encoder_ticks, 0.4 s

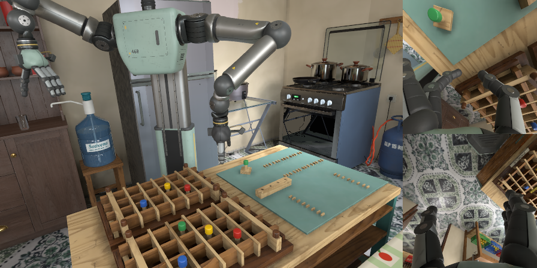R joints 133 45 -128 114 -74 24 63, 484 -268 442, 0 0 -100, 0 100 0, 126, tips 0 -75 145, 23 74 147, 0 74 147, -23 74 147. L joints 69 73 -114 122 -57 -25 -43, 283 353 119, -6 0 -100, 100 7 -6, 30, tips 0 25 145, 23 -103 129, 0 -23 146, -23 -102 129. Torso joints 926. Base. Camera 1210 512 542, -92 -24 -32, -23 97 -6
3562,2565,594,3350,1210,2323,2762,126,0,-75,145,23,74,147,0,74,147,-23,74,147,2835,2884,752,3441,1404,1765,1557,30,0,25,145,23,-103,129,0,-23,146,-23,-102,129,926,0,0,2048

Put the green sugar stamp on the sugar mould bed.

3561,2563,594,3348,1210,2323,2761,126,0,-75,145,23,74,147,0,74,147,-23,74,147,2782,3064,725,3452,1506,1772,1353,31,0,25,145,23,-103,129,0,-23,146,-23,-102,130,926,0,0,2048
